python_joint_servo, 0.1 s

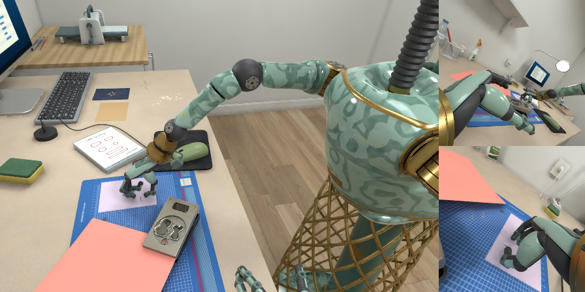R joints 103 -4 -5 59 -113 12 131, 570 -133 7, 3 23 -97, 100 -8 1, 9, tips 15 24 90, 15 55 91, 5 36 62. L joints 121 69 4 101 55 -64 -81, 363 200 137, -2 -100 -8, -99 4 -16, 81, tips 13 10 103, 18 -89 104, 3 -89 105. Torso joints 593. Camera 525 432 568, -22 -78 -58, -97 23 5
right.servo_j([1.803, -0.070, -0.095, 1.026, -1.973, 0.206, 2.292])
right.gripper.move(0.009)
right.move_thumb(0.015, 0.024, 0.090)
right.move_index(0.015, 0.055, 0.091)
right.move_middle(0.005, 0.036, 0.062)
left.servo_j([2.116, 1.210, 0.072, 1.761, 0.964, -1.122, -1.414])
left.gripper.move(0.081)
left.move_thumb(0.013, 0.010, 0.103)
left.move_index(0.018, -0.089, 0.104)
left.move_middle(0.003, -0.089, 0.105)
torso.move(0.593)

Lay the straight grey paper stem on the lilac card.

right.servo_j([1.850, -0.036, -0.064, 1.062, -2.067, 0.205, 2.341])
right.move_thumb(0.015, 0.024, 0.091)
left.servo_j([2.113, 1.210, 0.075, 1.760, 0.965, -1.122, -1.415])
